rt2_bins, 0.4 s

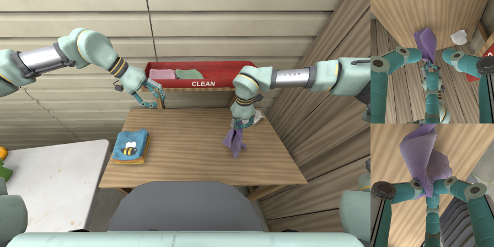R 482 -255 262, 3 -21 -98, -100 0 -3, 1, tips 0 -10 142, 6 4 141, -7 5 142. L 510 111 398, 14 -58 -81, 95 31 -6, 32, tips 0 24 147, 21 -12 147, -21 -12 147. Base. Head 0 48. Camera 106 0 701, 67 0 -75, 0 -100 0

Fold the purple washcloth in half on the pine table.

0 118 160 168 148 131 128 209 128 128 128 128 128 128 128 128 128 112 130 94 95 160 147 196 128 128 128 128 128 128 128 128 128 128 128 128 128 128
